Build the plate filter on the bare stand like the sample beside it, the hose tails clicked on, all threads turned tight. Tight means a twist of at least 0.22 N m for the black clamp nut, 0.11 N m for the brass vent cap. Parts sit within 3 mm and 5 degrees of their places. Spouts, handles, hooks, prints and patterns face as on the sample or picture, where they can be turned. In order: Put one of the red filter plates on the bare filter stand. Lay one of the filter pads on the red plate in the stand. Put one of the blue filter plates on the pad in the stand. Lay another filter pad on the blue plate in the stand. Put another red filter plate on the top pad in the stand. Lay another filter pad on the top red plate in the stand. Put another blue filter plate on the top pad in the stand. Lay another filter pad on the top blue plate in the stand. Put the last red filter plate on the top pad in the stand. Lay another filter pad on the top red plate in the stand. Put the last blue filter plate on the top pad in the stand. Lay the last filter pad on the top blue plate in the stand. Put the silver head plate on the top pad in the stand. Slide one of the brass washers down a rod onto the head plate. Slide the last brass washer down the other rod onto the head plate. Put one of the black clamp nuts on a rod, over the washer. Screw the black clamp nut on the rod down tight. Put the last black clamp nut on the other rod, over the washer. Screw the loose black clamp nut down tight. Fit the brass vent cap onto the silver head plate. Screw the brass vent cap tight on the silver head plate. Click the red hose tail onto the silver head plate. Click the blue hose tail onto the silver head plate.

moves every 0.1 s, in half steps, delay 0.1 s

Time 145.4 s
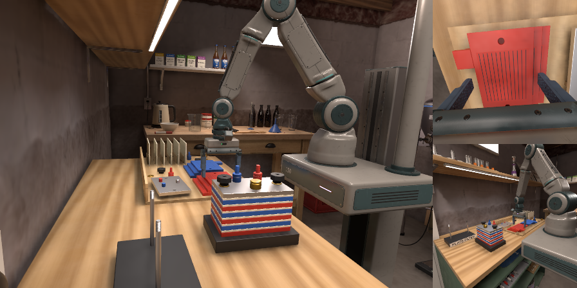C510 R507568478500600500404500471110e544430475

R500514500
hold
hold
hold
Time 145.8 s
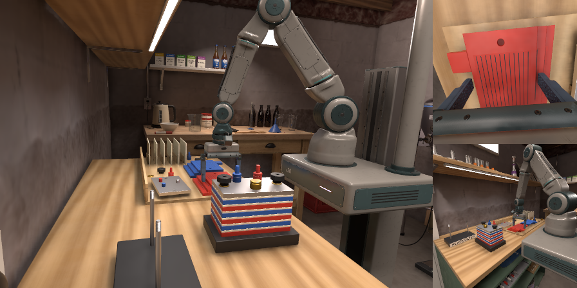C510 R507572478500600500404500471110e542432476

R500498500500500500476
hold
hold
hold
R500494500
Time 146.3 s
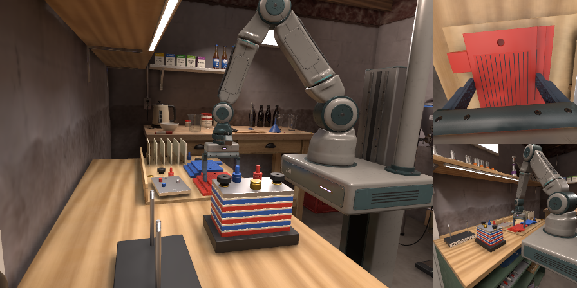C510 R507571478500600500404500471099e542432476

R500482500
R499462498
R498442491
R494424474
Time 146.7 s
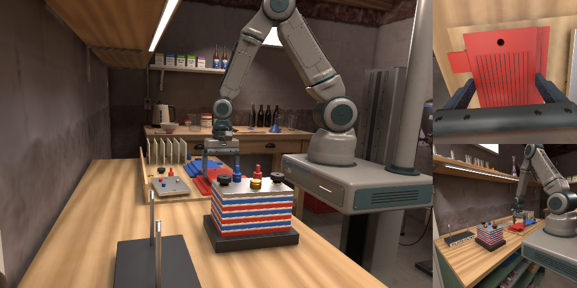C510 R507566477500600500404500471099e545430475

R488410450
R484406426
R482414407
R481428396
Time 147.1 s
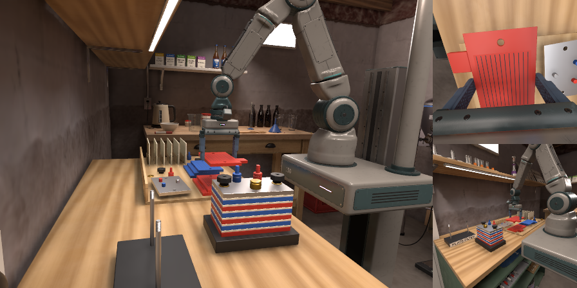C510 R505548466500600500404500471099e558423471

R479440387
R478450381500498502500
R481462378
R482472376
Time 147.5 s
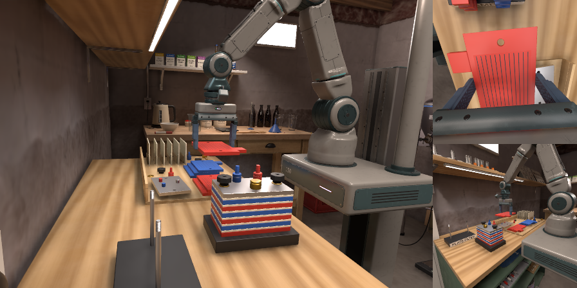C510 R500537443499600501405500470099e564421464

R480478375
R478486373e472522446
R478492373
R476498372
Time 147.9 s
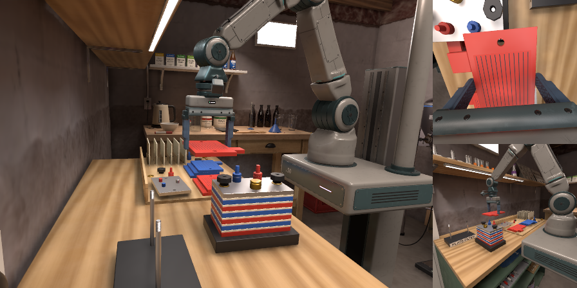C510 R496533417500600501405500470099e560424455

R474502374
R471508375
R471512375498500501500
R467514376
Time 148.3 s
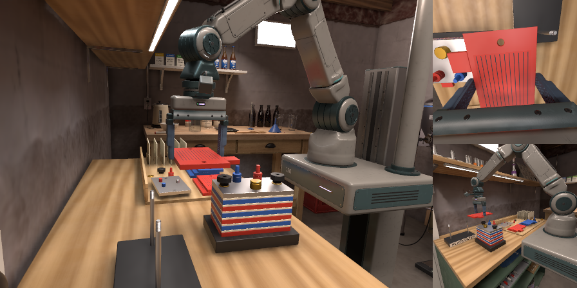C510 R491533391500600501405500470099e552432442

R465516378
R461518385
R456520394
R459518416
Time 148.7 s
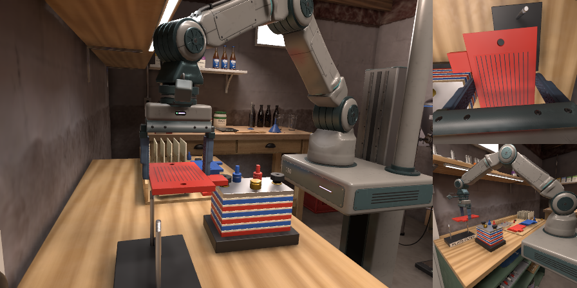C510 R484537367499600501405500470099e543446427

R469516441
R482514467
R493516488
R496514499
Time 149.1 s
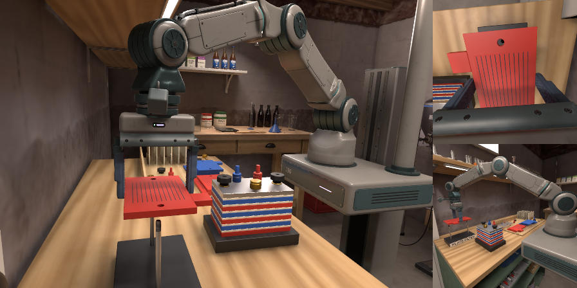C510 R478541355499600500405499470099e537460418

R500508502
hold
hold
hold
R500500502
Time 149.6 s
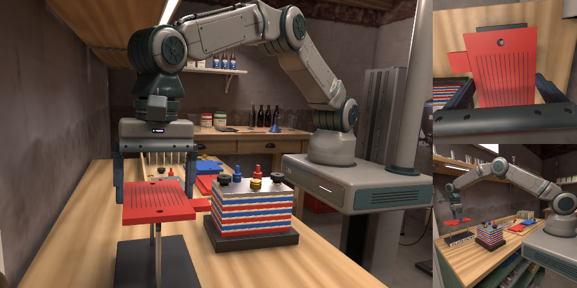C510 R478542356499600500405499470099e537461417

R498500501500500498500
R498502501
R500504500500500498500
R500506500
R500510500
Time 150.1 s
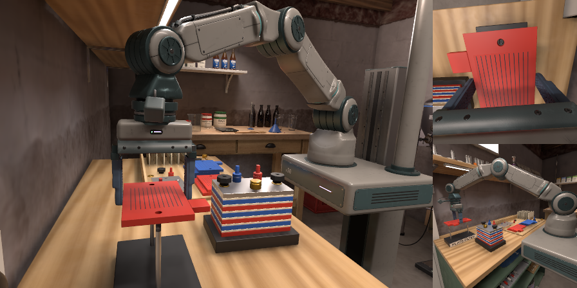C510 R478543356500600500404500470099e536462417

R500516500
R502520500
R502520500
R500518500
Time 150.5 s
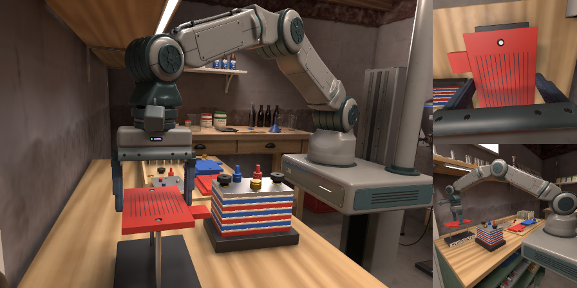C510 R478546356500600500404500470099e536463417

hold
hold
hold
hold
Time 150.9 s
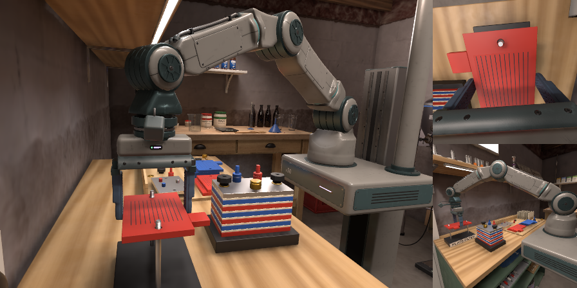C510 R478549356500600500405500470099e535464417

R500514500
R500530500
R501548502
R500558502
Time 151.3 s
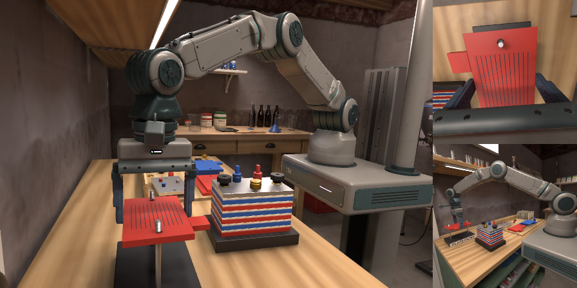C510 R478551356500600500405500470099e535465416

R500564502
R500562500
R502554500
R502544500
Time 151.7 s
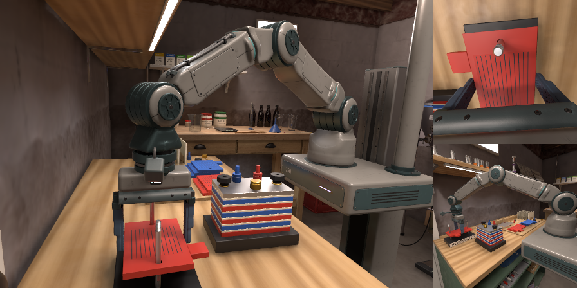C510 R478564356500600500405500470099e533471414

R500528500
R500516500
R500506500
hold
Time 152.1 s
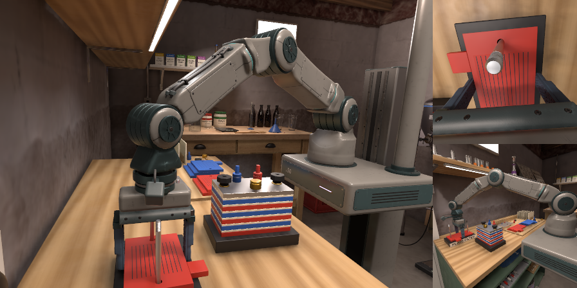C510 R478571356500600500404500470099e532474413

hold
R500496500500500500511
R500492500
R500488500
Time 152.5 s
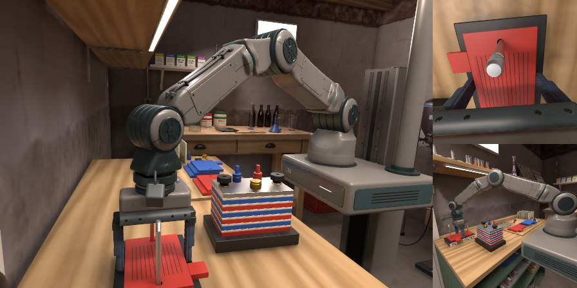C510 R478571356500600501404500470110e532475413

R500488502
R500488502
R499484506
R490470522502500500500
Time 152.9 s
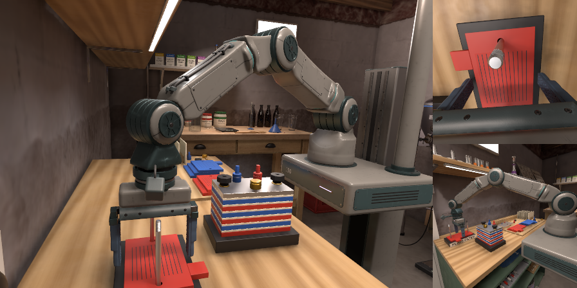C510 R478569356500600501404500470110e532473414

R478458548503500503500
R463454583507500506500e502450533
R454460610509500506500
R450466624509500504500
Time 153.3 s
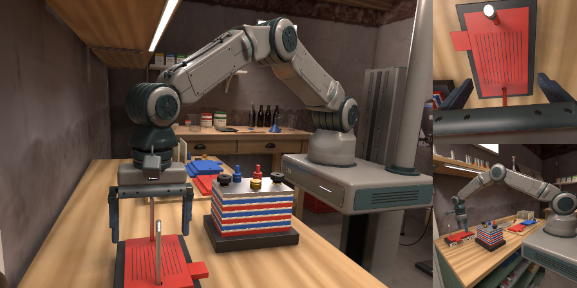C510 R474561365498600503405499470110e532466418

R447472629509500504500
R449476629509500504500
R451478630510500502500
R453480630508500502500
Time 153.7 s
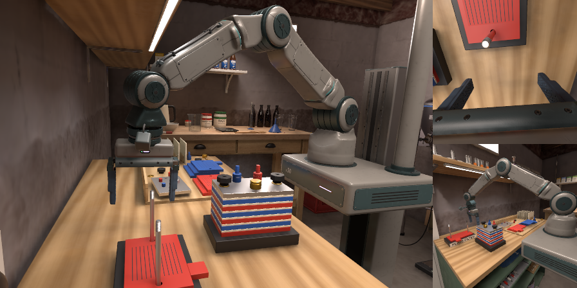C510 R463555391494599509405497470110e531457430

R453482630506502501500
R455484631506502501500
R457484630506502500500
R459486632506500500500
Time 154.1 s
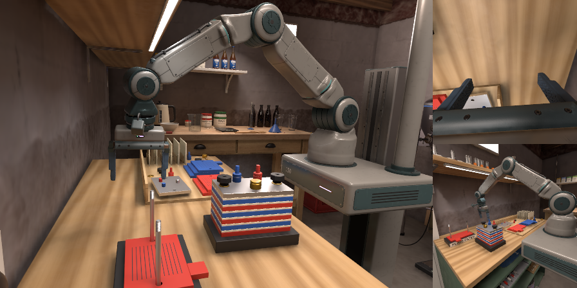C510 R453552417493599514404498471110e528453442

R459484632
R461484632504502501500
R463484633504502501500e487500550
R465486633504502501500
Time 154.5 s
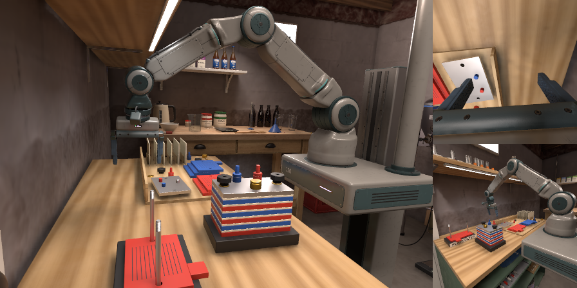C510 R445549444494598517404499471110e524451454

R467486634504500501500
R468486634504500501500
R470486635504500501500
R473486633504500501500
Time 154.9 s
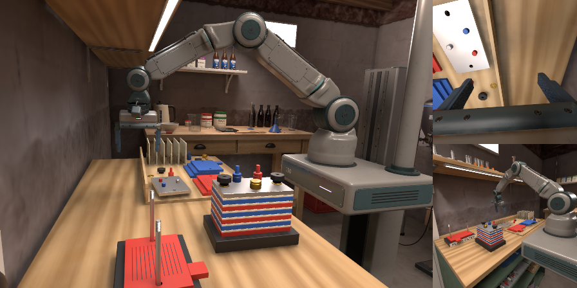C510 R438546472493598519404499471110e522452466

R475486634504500501500
R474484636504500501500
R476484636504500501500
R481484635504500501500
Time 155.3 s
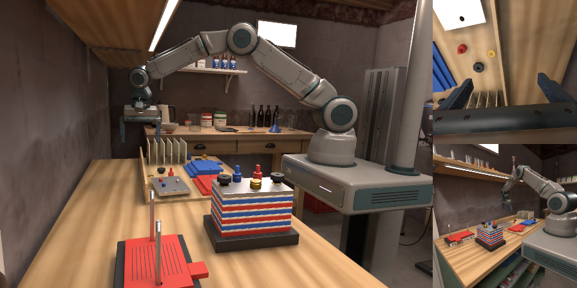C510 R432543499493597521404499471110e519456479

R482482636506500501500
R484480636506500501500
R487482635506498501500
R491484626506500501500
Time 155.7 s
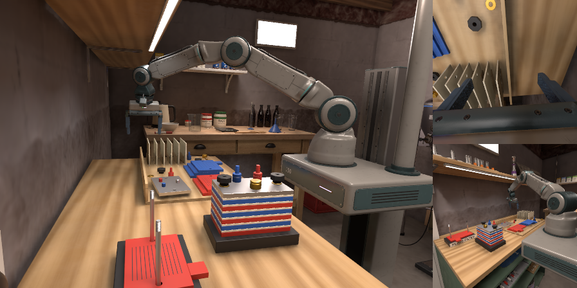C510 R428539527493597525404500471110e516464492

R495486610506500501500
R499492580506500501500
R500496551
R500498523
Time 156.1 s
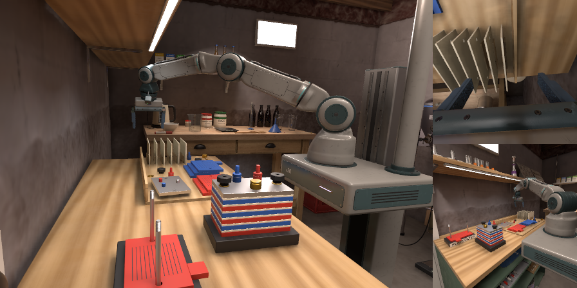C510 R427536550492596528404500471110e514475503

hold
hold
hold
R500500500
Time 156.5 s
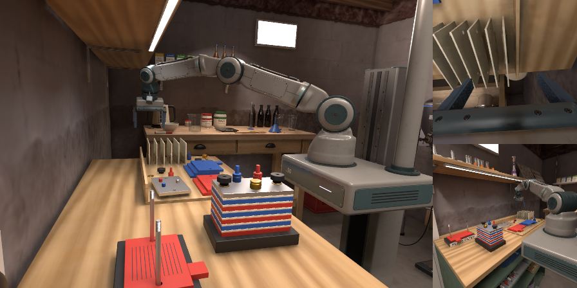C510 R427536553492595528404500471110e514477505

R500502500502500500460
R500504502502500500460
R498504501504500501460
R499504504504500501460
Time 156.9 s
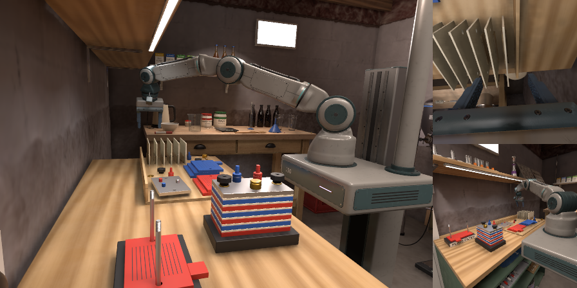C510 R427536553491595529404500471069e514476504

R500506502503500503460
R500506502505500503476
R497514505512500503500
R491530512523500506500
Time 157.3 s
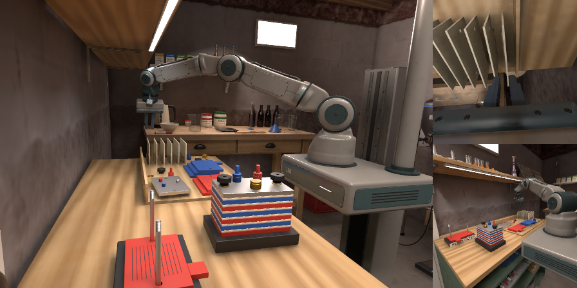C510 R427538554490594533404500471015e514474503

R488544516531500510500
R489546518532500510500
R492538515525500508500
R496534507516500504500
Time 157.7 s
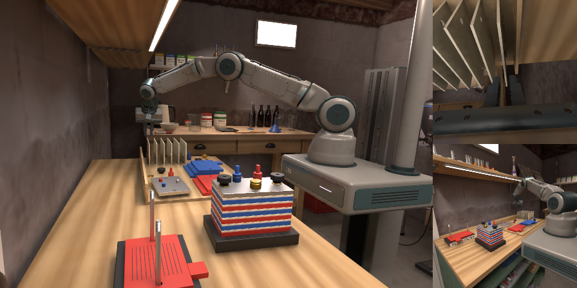C510 R425546557485585551404500471015e513473497

R499530504
R500530500502500500500
R500526500
R500524500
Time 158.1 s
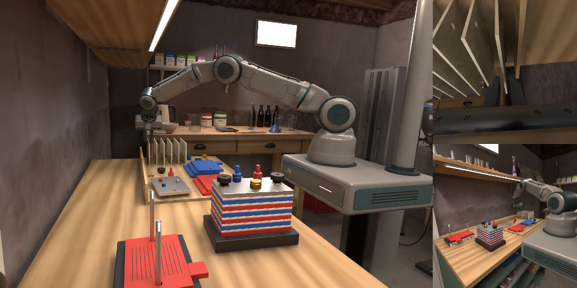C510 R424553558483582555404500471015e511476494

R500518500
hold
hold
hold
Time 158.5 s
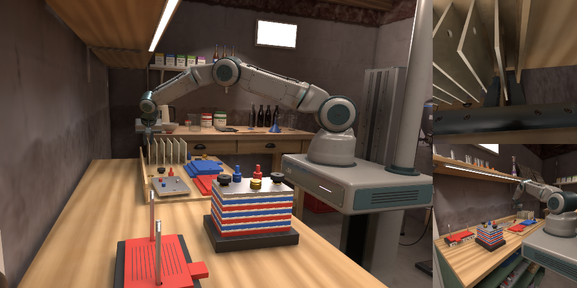C510 R424556558484582555404500471015e510478494

hold
R500500500500500500485
hold
hold
hold
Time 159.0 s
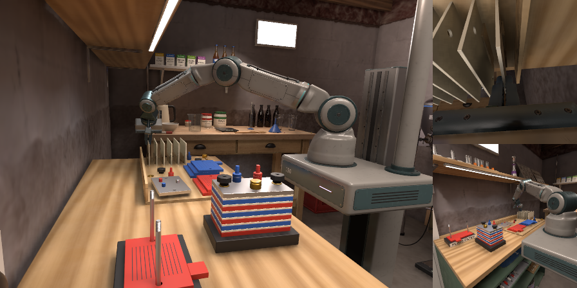C510 R424556558484582555404500471003e510478494

R500498500
R500486500
R500470500
R502452499
R503440495
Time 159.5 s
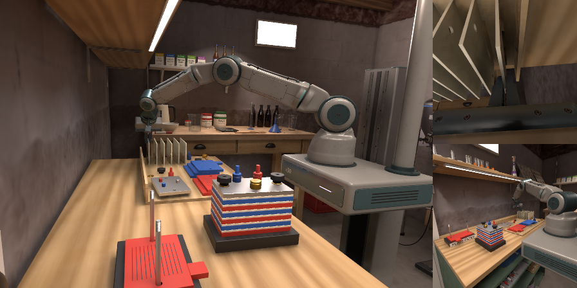C510 R424553558484582555404500471003e511476494

R515428475495496503500
R527422451490494506500
R541420426487494509500e558388459
R551426410487492509500
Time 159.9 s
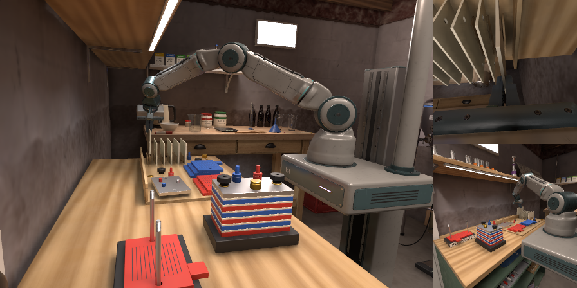C510 R427539553480583552405497469003e516463492

R556434399487492509500
R557442395487494509500
R556450390489494510500
R555454388492494508500
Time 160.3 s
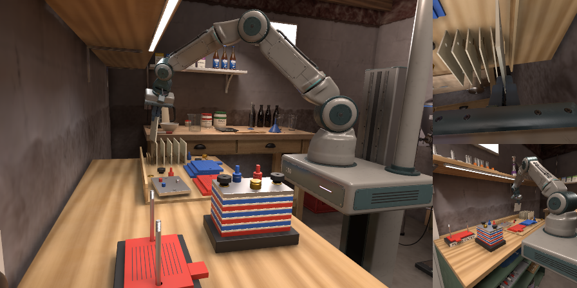C510 R438525533471585544407487465003e531442482

R556458384492496508500
R556462384494498509500
R556468384494498509500
R554470384496498509500
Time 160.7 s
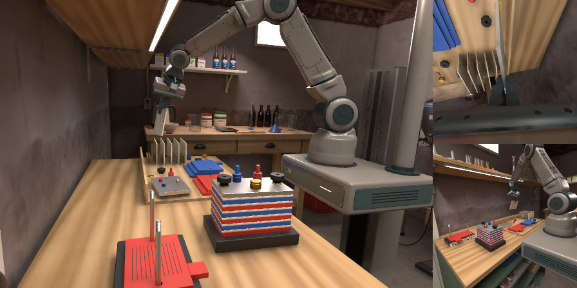C510 R450517510464585538410479463003e548428472

R552472381498498510500
R549476378498498510500
R547482378499498512500
R547484380499500512500
